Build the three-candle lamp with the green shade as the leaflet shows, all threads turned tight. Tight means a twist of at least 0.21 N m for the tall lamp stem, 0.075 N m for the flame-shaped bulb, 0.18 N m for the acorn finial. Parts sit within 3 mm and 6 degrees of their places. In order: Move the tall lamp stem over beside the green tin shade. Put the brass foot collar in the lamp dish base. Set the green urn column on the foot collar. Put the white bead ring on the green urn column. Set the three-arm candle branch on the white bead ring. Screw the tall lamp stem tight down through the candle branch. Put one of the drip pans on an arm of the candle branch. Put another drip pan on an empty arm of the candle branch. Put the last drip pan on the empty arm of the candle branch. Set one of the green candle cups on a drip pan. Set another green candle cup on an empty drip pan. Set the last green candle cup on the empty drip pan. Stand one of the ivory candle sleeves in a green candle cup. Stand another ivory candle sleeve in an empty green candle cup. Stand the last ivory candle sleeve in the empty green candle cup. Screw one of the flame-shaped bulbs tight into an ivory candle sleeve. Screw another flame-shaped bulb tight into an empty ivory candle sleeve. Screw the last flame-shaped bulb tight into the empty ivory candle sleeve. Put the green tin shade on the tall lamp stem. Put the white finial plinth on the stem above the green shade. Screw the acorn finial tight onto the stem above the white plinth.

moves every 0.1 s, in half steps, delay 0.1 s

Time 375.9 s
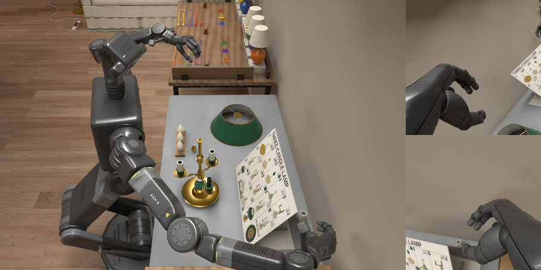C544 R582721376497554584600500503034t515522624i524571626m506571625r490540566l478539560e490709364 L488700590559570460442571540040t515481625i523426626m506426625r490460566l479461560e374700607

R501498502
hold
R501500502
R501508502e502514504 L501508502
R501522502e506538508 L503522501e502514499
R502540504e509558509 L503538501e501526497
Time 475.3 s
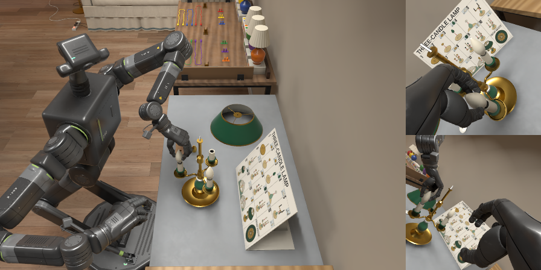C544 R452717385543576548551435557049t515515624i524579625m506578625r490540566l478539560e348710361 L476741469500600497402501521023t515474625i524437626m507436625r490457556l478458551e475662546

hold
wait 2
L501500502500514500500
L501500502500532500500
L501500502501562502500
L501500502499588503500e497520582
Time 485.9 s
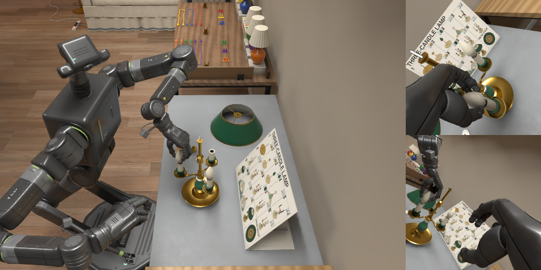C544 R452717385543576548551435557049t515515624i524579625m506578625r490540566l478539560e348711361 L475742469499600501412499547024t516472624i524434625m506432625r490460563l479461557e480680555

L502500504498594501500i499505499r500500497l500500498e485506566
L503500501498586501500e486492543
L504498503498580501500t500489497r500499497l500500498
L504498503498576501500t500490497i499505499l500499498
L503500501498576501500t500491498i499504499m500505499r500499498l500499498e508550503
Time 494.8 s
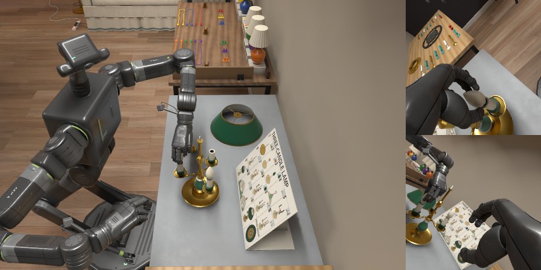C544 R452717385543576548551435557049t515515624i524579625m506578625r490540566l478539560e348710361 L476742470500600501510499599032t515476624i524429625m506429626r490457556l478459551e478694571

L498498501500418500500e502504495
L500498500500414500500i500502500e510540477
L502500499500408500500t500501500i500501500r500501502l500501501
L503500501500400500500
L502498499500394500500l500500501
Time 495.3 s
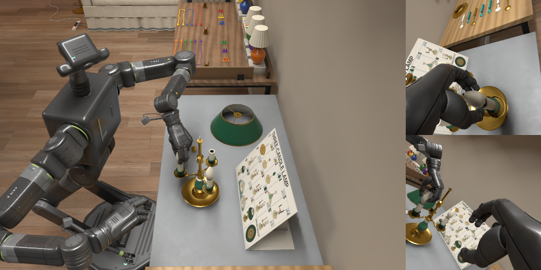C544 R452717385543576548551435557049t515515624i524579625m506578625r490540566l478539560e348710361 L475742470500600500437500578032t515476624i524430625m506429626r490458557l478459552e479695568

L500498500500392500500e516476395
L501498502502390499500l501500501e508456385
L501498502502392499500r500500503l500500502e494424384
L501498502502424499500i500499500r500500504l501502503e487432414
L502496504502464499500t500501500r500500504l501502503
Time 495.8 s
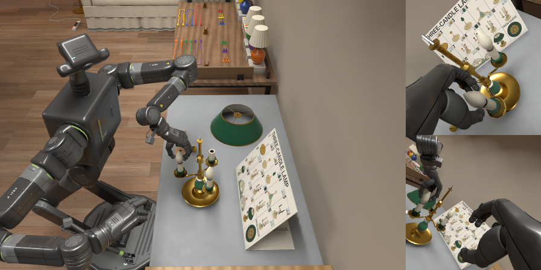C544 R452717385543576548551435557049t515515624i524579625m506578625r490540566l478539560e348710361 L475742469500600499400500495032t515477624i524430625m506429625r490458560l478459554e482686543

Lr500500503l501501503
Ll501501503
Lr500500502l500500502
Lt500497500i500504500m500504500r500501503l500500502
L499500498501502502500t500496500i500505500m500505500
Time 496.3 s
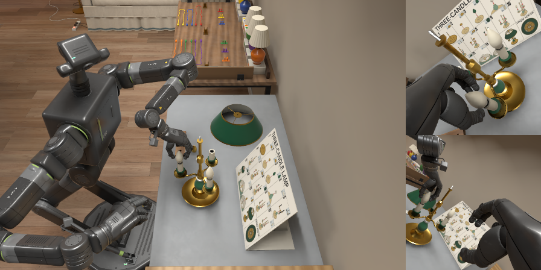C544 R452717385543576548551435557049t515515624i524579625m506578625r490540566l478539560e348710361 L475742470500600500401500487033t515477624i524429625m506429625r490459564l479461558e481682538

L499500498501506502500
L500500500500516500500t501500500i499500500m500501500
L501500502500534500500t501495499i499503499m500503498r500500499
L501500502498566501500t501488497i499506498m500506497r500500497l501500498e499496559
L499500503498592501500t501484496i499508498m500508497
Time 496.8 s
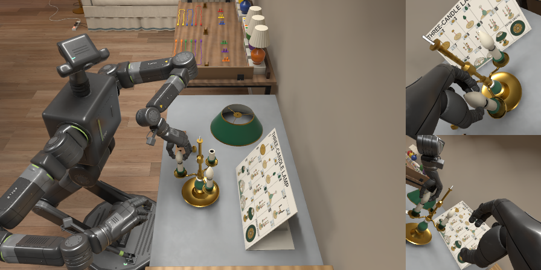C544 R452717385543576548551435557049t515515624i524579625m506578625r490540566l478539560e348710361 L475742469499600501400499505026t515474624i524433625m506433625r490460566l478461559e481682541

L499498503498604501500r500500497l501499497
L499500503498606501500t502485496i499508498m500508498r500500497e488518599
L499500503498602501500l501499498
L499500503498594501500t501487496r500500497l500500498e484500565
L499500503498586501500t501488497i499507499l500500498
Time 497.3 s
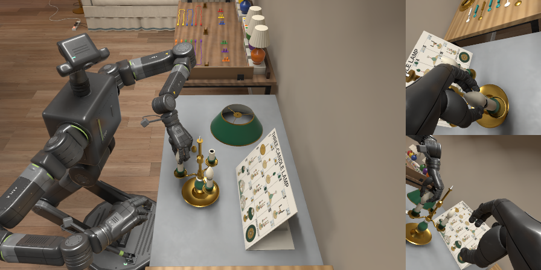C544 R452717385543576548551435557049t515515624i524579625m506578625r490540566l478539560e348710361 L475742469499600501437499577024t515472624i524433625m506434625r490460561l479460556e479684565

L499498503498580501500m500507498r500499497l500500498
L499500503498578501500t501489498r500499497l500499498
L501500502500578500500t501490498i499506498m500506498l500499498e508548498
L501500502500578500500t501491498i499505498m500505498r500499498e513582482
L499500503500586500500t501494498i499504499m500504499l500499499e516590465
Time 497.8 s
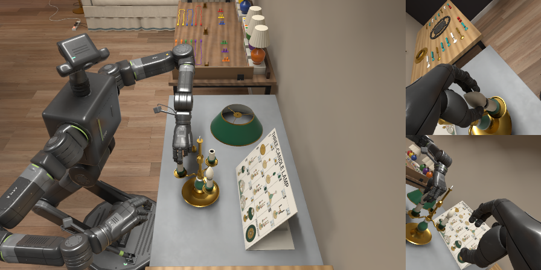C544 R452717385543576548551435557049t515515624i524579625m506578625r490540566l478539560e348710361 L476742469500600501511499599024t515473624i524434625m506434625r490459557l478459552e478689571

L499500503498596501500i500503500m500503499r500499499
L499500503498586501500
L499498503497548499500t501492499i500505499m500505499r500499499
L499498503499514498500t501492498
Lt500490498
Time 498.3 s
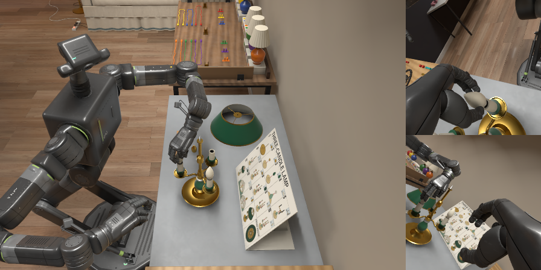C544 R452717385543576548551435557049t515515624i524579625m506578625r490540566l478539560e348710361 L476742469499600499567501574024t515473624i524434626m506434625r490457556l478458551e481703561

Lt500492498
Lt501494499i499503499m500504499
L499500503500498500500t501498500i500501500m500502500
L499500503500496500500t501500500i500499500m500499500
L499500503502486499500t500501500
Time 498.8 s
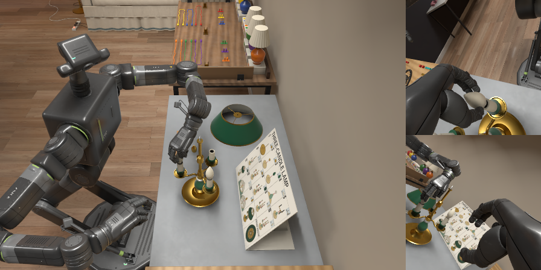C544 R452717385543576548551435557049t515515624i524579625m506578625r490540566l478539560e348710361 L476742469499600500567501575025t515474624i524434626m506434626r490457556l478458551e481703561

L499500503502474499500t500502500i500498500m500498500
L500500504499448498500t501502500i500497500m500497500
L500500504499422498500t501502500i500497500m500497500e487468549
L499498503500410500500
L498496501500412500500t500500499
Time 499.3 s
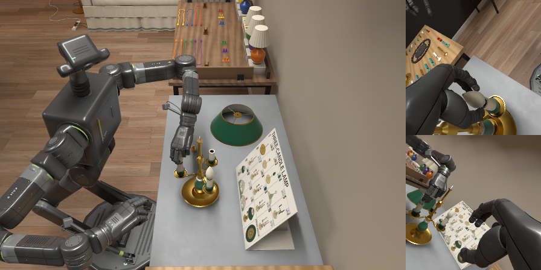C544 R452717385543576548551435557049t515515624i524579625m506578625r490540566l478539560e348710361 L476743470501600501528499596032t515477624i524430626m506429626r490457556l478458551e479700568

L497498499500414500500e497476511
L500498500500414500500t500499500i500499500r500500501
L500498500497410499500t500500501m500499500r500501501l500501501
L503498501499404498500r500501502
L500498500500398500500r500500504l500500503
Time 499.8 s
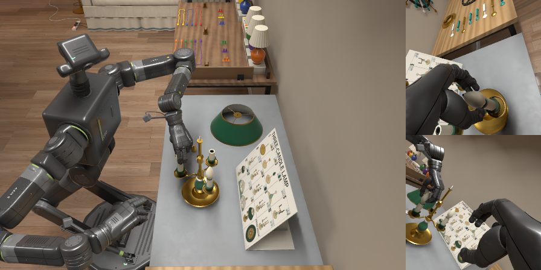C544 R452717385543576548551435557049t515515624i524579625m506578625r490540566l478539560e348710361 L475743470500600501451500587033t515476624i524429626m506429626r490458557l478459552e479693570

L502498499500392500500t500501500r500501504l501501503
L502498499499392498500m500501499r500503504
L503498501500392500500r500502504l501502504e506482385
L501498502502396499500r500501503e494444388
L501498502502426499500e490442420
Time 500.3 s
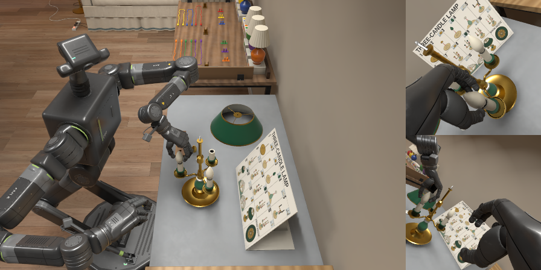C544 R452717385543576548551435557049t515515624i524579625m506578625r490540566l478539560e348710361 L475743469500600499401500510033t515477624i524429626m506429625r490460563l479461556e483690547

L501498502502468499500r500500502l500500502
L500500504
hold
Lr500499501l500500501
Lt500496500i499505500m500504500
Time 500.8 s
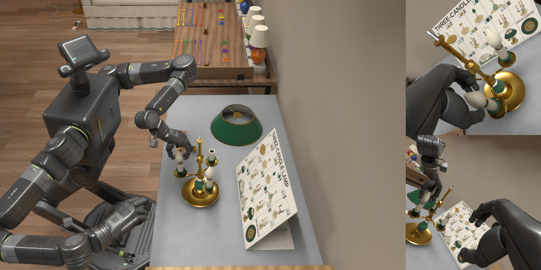C544 R452717385543576548551435557049t515515624i524579625m506578625r490540566l478539560e348711361 L475743469500600500401500487033t515477624i524429626m506429625r490460565l479461559e481683538

L500498500498502501500t500495500i499506500e496488497
L500498500498508501500i500505500m500504500e496478505
L499498503500518500500t500496499i500502499m500501499l500500499
L499498503500536500500t501490497i499505498m500504498r500500497l501500498
L499500503499568503500t501487497i499507498m500505498l501500497
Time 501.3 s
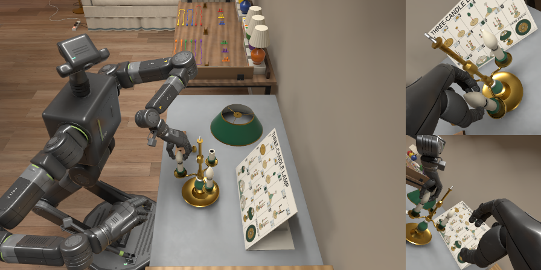C544 R452717385543576548551435557049t515515624i524579625m506578625r490540566l478539560e348710361 L475742469500600500400500496026t515473624i524432626m506432625r490460566l478461559e481680539

L500500504499594503500t501488497m500506498e499506598
L500498504498606501500t501487496i499507498r500500497l501500497
L500500504499604498500i499508498m500507498
L501500502497600499500t500488497r499500497l500500498e485516580
L501498502498590501500r499500497l500500498
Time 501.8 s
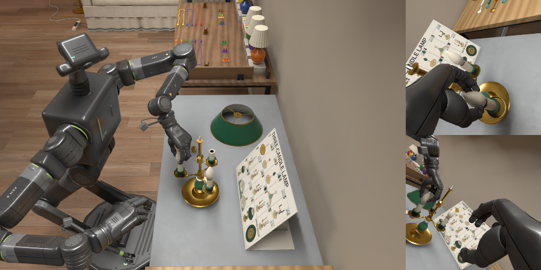C544 R452717385543576548551435557049t515515624i524579625m506578625r490540566l478539560e348710361 L475743469500600501432499573024t516472624i524433625m507433624r491460561l480461555e480683562

L501498502498564501500
L501498502498540501500t500489497m499506498r500499497l500499498
L501498502498528501500i499506498
L501498502500526500500t500490498i499506499m500505499
L501498502500526500500r500499499l500499499
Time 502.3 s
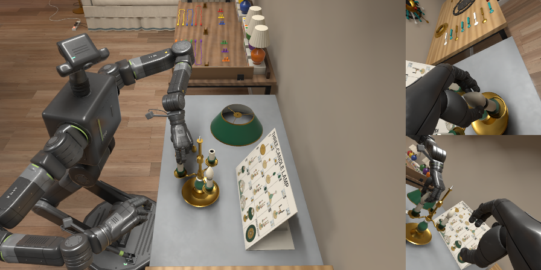C544 R452717385543576548551435557049t515515624i524579625m506578625r490540566l478539560e348710361 L475743469500600500472500596023t516472624i524434625m506434625r490459557l479460552e477685571

L501498502500526500500r500499499
L501500502498526501500t499491498i499505499m500504499l500499499
L502500504500526500500t499493498i499503499m500503499r500499499l500499499e501504502
L502500504500540500500t499494498m500502499l500499500e504522495
L501500502500560500500t499495499i500503499m500502499r500499500e511564486
